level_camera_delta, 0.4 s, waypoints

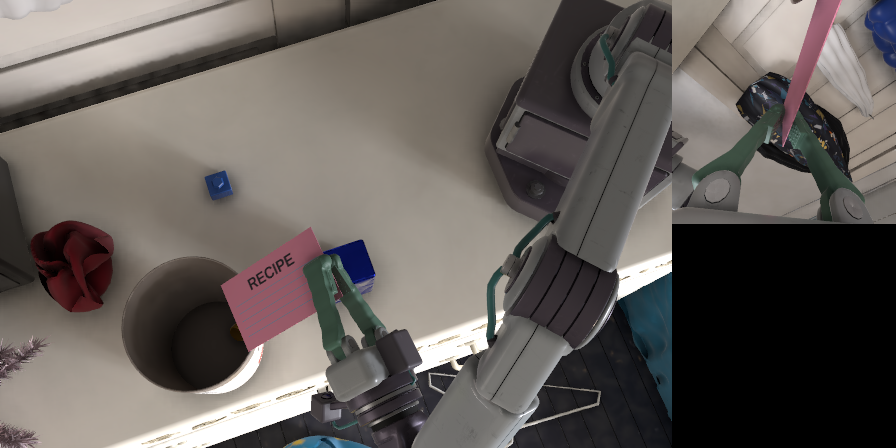R -11 730 167, -43 1 90, -52 -82 -24, 1. Camera 997, 0 96 28, 100 0 0

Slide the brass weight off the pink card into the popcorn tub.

R532507527494503516499
